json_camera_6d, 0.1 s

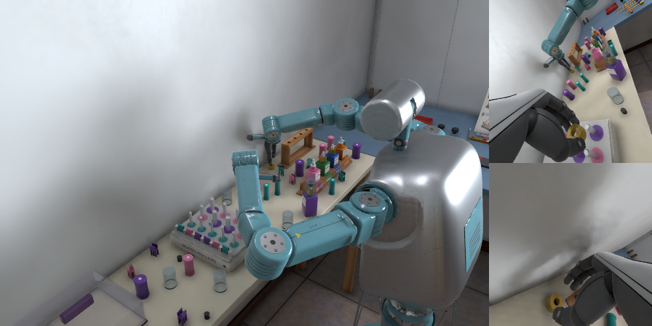R 110 -21 1878, 2 86 50, 17 -50 85, 40, tips 15 19 124, 24 75 125, 6 74 125. L 22 114 1372, 2 86 51, 0 51 -86, 19, tips 16 -29 124, 24 -63 125, 6 -63 125. Base. Camera 1784, -2 -86 -50
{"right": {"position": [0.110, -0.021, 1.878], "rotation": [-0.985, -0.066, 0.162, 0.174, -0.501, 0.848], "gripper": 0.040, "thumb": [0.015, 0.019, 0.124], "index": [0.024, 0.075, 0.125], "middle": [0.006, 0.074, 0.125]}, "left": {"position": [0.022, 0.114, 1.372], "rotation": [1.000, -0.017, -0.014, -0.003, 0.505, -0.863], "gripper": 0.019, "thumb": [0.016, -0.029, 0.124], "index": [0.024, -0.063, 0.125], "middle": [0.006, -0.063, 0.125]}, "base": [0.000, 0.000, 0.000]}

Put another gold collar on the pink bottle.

{"right": {"position": [0.112, -0.012, 1.882], "rotation": [-0.985, -0.067, 0.162, 0.174, -0.501, 0.848], "gripper": 0.040, "thumb": [0.015, 0.019, 0.124], "index": [0.024, 0.075, 0.125], "middle": [0.006, 0.074, 0.125]}, "left": {"position": [0.023, 0.114, 1.372], "rotation": [1.000, -0.018, -0.014, -0.003, 0.505, -0.863], "gripper": 0.004, "thumb": [0.017, -0.050, 0.117], "index": [0.022, -0.051, 0.122], "middle": [0.007, -0.054, 0.121]}, "base": [0.000, 0.000, 0.000]}
